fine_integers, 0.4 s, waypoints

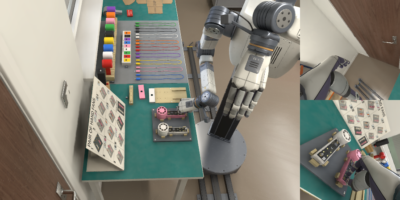R 222 -262 61, -30 -16 -94, 47 -88 1, 0, tips 15 37 124, 16 57 125, 6 44 73, -9 41 64, -21 39 58. L 598 -67 758, 0 0 -100, -100 0 0, 96, tips 15 12 123, 21 -106 124, 4 -106 125, -13 -107 122, -28 -104 102. Base. Camera 1110 -102 1342, -55 -23 -80, -41 91 2
22165,-26195,6083,29207,7226,-5156,0,1475,3700,12405,1592,5719,12528,649,4395,7272,-946,4063,6419,-2090,3896,5839,59753,-6711,75756,22216,-22208,4,9600,1504,1197,12309,2111,-10565,12424,397,-10618,12530,-1256,-10691,12154,-2816,-10436,10222,0,0,0

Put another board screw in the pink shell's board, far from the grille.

22069,-26159,5837,29245,7237,-5135,0,1484,3819,12374,1599,5622,12502,643,4384,7319,-949,4067,6395,-2088,3957,5903,59731,-6806,75760,22216,-22212,1,9600,1503,1197,12309,2112,-10565,12424,397,-10618,12530,-1257,-10691,12154,-2817,-10436,10223,-11,-13,1
